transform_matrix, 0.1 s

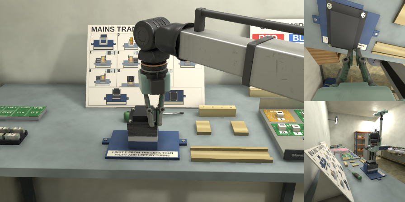R 608 -483 103, -1 0 -100, -97 -26 1, 8. Base. Camera 566 285 505, 6 -91 -41, -100 -6 -2
matrix: 0.256 -0.967 -0.005 0.608 -0.967 -0.256 -0.002 -0.483 0.001 0.006 -1.000 0.103; gripper: 0.008
base: 0.000 0.000 0.000

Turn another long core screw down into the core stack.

matrix: 0.219 -0.976 -0.005 0.609 -0.976 -0.219 -0.002 -0.483 0.001 0.006 -1.000 0.104; gripper: 0.023
